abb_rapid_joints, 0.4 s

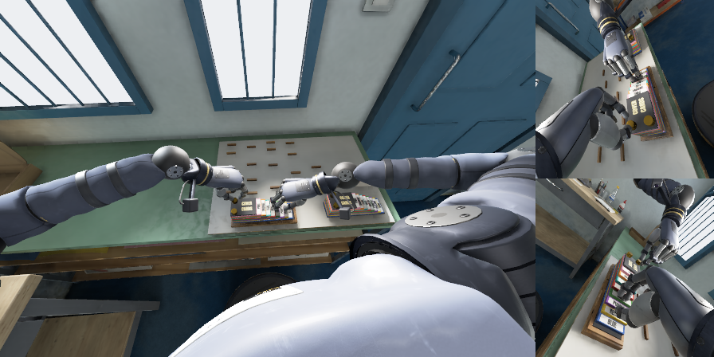R joints 27 80 -65 129 109 -19 -60, 337 -172 63, 12 32 -94, 31 89 34, 15, tips 15 32 124, 24 62 125, 7 62 125, -10 40 66, -21 39 59. L joints 77 29 -92 110 85 -49 -15, 406 -39 109, 1 0 -100, 5 100 0, 3, tips 13 -37 121, 17 -65 124, 7 -45 70, -10 -41 62, -21 -40 56. Torso joints 697. Base. Head -23 55. Camera 115 -29 598, 53 -22 -82, -39 -92 0
T_ROB_R: MoveAbsJ [26.9,80.4,-64.9,129.1,108.7,-18.9,-59.7], vmax, fine, tool0;
T_ROB_R: g_MoveTo 15.0;
T_ROB_R: Set_thumb [15.1,31.8,123.8];
T_ROB_R: Set_index [23.5,61.7,124.8];
T_ROB_R: Set_middle [6.7,62.0,125.5];
T_ROB_R: Set_ring [-9.9,40.3,65.7];
T_ROB_R: Set_little [-21.4,39.3,59.4];
T_ROB_L: MoveAbsJ [77.2,29.1,-92.3,109.9,85.1,-49.5,-14.9], vmax, fine, tool0;
T_ROB_L: g_MoveTo 3.0;
T_ROB_L: Set_thumb [12.6,-36.8,121.4];
T_ROB_L: Set_index [17.1,-64.7,124.3];
T_ROB_L: Set_middle [7.0,-44.7,69.7];
T_ROB_L: Set_ring [-9.8,-41.4,62.0];
T_ROB_L: Set_little [-21.3,-40.4,55.8];
Set_torso [697.1];
Set_base [0.0,0.0,0.0];
Set_head [-22.9,54.9];

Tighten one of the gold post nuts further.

T_ROB_R: MoveAbsJ [27.1,79.8,-65.3,128.5,107.8,-19.4,-58.9], vmax, fine, tool0;
T_ROB_R: g_MoveTo 17.5;
T_ROB_R: Set_thumb [14.6,31.4,124.6];
T_ROB_R: Set_index [23.6,61.8,124.8];
T_ROB_R: Set_middle [6.7,67.1,128.0];
T_ROB_R: Set_ring [-10.2,40.4,65.7];
T_ROB_R: Set_little [-21.0,39.4,59.3];
T_ROB_L: MoveAbsJ [76.9,29.2,-92.5,109.7,85.2,-49.5,-15.2], vmax, fine, tool0;
T_ROB_L: g_MoveTo 0.0;
T_ROB_L: Set_thumb [13.3,-50.5,117.2];
T_ROB_L: Set_index [19.0,-41.9,117.4];
T_ROB_L: Set_middle [7.0,-44.8,69.0];
T_ROB_L: Set_ring [-9.8,-41.4,62.1];
T_ROB_L: Set_little [-20.6,-40.5,54.9];
Set_base [0.1,0.1,0.0];
